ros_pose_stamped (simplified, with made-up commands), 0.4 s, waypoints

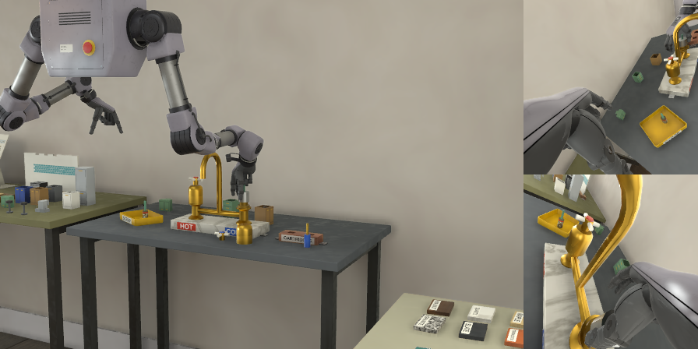R 455 -267 141, 0 0 -100, 72 69 0, 77, tips 24 1 124, 25 93 126, 5 93 125, -11 40 66, -27 38 60. L 413 305 358, 0 0 -100, -85 53 0, 71, tips 15 12 123, 26 -105 125, 5 -44 74, -11 -40 66, -27 -38 59. Base. Camera -1674 -1403 561, 89 44 -14, 44 -90 0
right_pose: {position: {x: 0.4547, y: -0.2674, z: 0.1411}, orientation: {x: -0.392, y: -0.920, z: 0.002, w: 0.001}}
right_gripper: {position: 0.0771}
right_thumb: {thumb_x: 0.0235, thumb_y: 0.0008, thumb_z: 0.1243}
right_index: {index_x: 0.0247, index_y: 0.0932, index_z: 0.1256}
right_middle: {middle_x: 0.0050, middle_y: 0.0927, middle_z: 0.1255}
right_ring: {ring_x: -0.0113, ring_y: 0.0398, ring_z: 0.0663}
right_little: {little_x: -0.0271, little_y: 0.0378, little_z: 0.0597}
left_pose: {position: {x: 0.4127, y: 0.3048, z: 0.3577}, orientation: {x: 0.484, y: -0.875, z: 0.001, w: 0.001}}
left_gripper: {position: 0.0714}
left_thumb: {thumb_x: 0.0148, thumb_y: 0.0121, thumb_z: 0.1230}
left_index: {index_x: 0.0259, index_y: -0.1049, index_z: 0.1246}
left_middle: {middle_x: 0.0050, middle_y: -0.0437, middle_z: 0.0740}
left_ring: {ring_x: -0.0113, ring_y: -0.0400, ring_z: 0.0658}
left_little: {little_x: -0.0271, little_y: -0.0378, little_z: 0.0592}
base: {forward: 0.0000, left: 0.0000, turn_left: 0.000}

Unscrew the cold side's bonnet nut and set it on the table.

right_pose: {position: {x: 0.4961, y: -0.2666, z: 0.1432}, orientation: {x: -0.375, y: -0.927, z: 0.000, w: 0.002}}
right_gripper: {position: 0.0785}
right_thumb: {thumb_x: 0.0118, thumb_y: -0.0002, thumb_z: 0.1234}
right_index: {index_x: 0.0248, index_y: 0.0939, index_z: 0.1255}
right_middle: {middle_x: 0.0050, middle_y: 0.0925, middle_z: 0.1255}
right_ring: {ring_x: -0.0113, ring_y: 0.0396, ring_z: 0.0662}
right_little: {little_x: -0.0271, little_y: 0.0377, little_z: 0.0598}
left_pose: {position: {x: 0.4143, y: 0.3041, z: 0.3579}, orientation: {x: 0.484, y: -0.875, z: 0.001, w: 0.000}}
left_thumb: {thumb_x: 0.0150, thumb_y: 0.0127, thumb_z: 0.1234}
left_index: {index_x: 0.0261, index_y: -0.1049, index_z: 0.1249}
left_middle: {middle_x: 0.0050, middle_y: -0.0433, middle_z: 0.0739}
left_ring: {ring_x: -0.0114, ring_y: -0.0400, ring_z: 0.0659}
left_little: {little_x: -0.0274, little_y: -0.0377, little_z: 0.0593}
base: {forward: 0.0001, left: 0.0002, turn_left: 0.000}
